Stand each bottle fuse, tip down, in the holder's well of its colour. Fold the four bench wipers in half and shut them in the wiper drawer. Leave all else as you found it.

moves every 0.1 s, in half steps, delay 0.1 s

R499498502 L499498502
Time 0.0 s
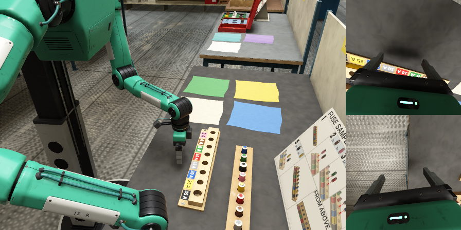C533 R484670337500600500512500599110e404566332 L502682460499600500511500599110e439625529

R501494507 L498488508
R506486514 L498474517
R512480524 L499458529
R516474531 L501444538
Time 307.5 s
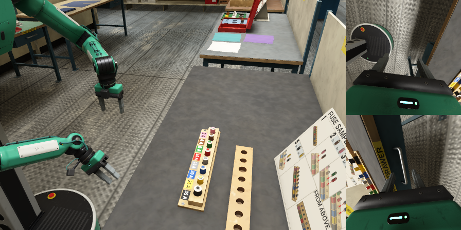C533 R432695437565573481429568520060e335623384 L427655502500600500596500473081e384598585

R455460488504500513512
R455460486504500513500
R455460488504500513512
R455460486504500513500
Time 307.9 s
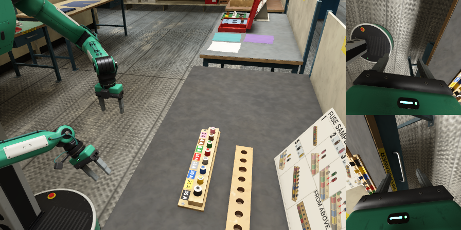C533 R423686434557580484423559522084e330622375 L427655502500600500596500473081e384598584

R457460487504500513512
R457460487504500513500
R455460488504502513509
R458464490504502513500
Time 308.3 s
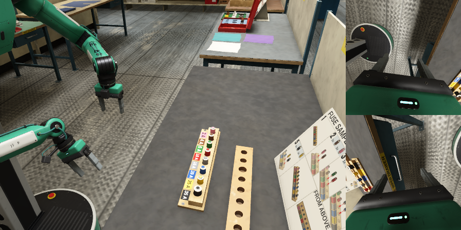C533 R414678431549586487417551524105e326620369 L427655502500600500596500473081e384598584

R463468490503500513505
R471474490502500510500
R479480494502500505500
R487488498501500503500
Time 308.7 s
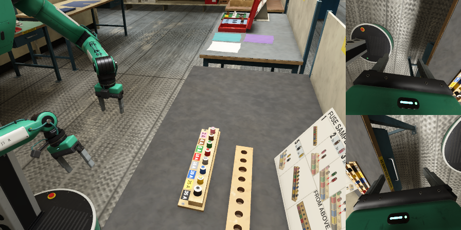C533 R408672430542590488414544525110e324619366 L427655502500600500596500473081e384598584

hold
hold
hold
hold
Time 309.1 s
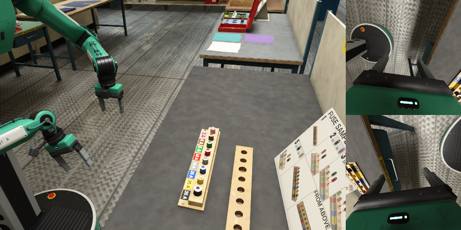C533 R407672430542590488413543525110e324619365 L427655502500600500596500473081e384598584

hold
hold
hold
hold
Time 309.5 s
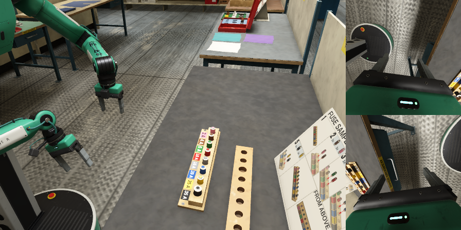C533 R407672430542590488413544525110e324619365 L427655502500600500596500473081e384598584

hold
hold
hold
hold
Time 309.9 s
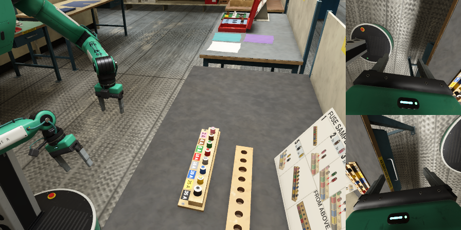C533 R407672430542590488413544525110e324619365 L427655502500600500596500473081e384598584

done
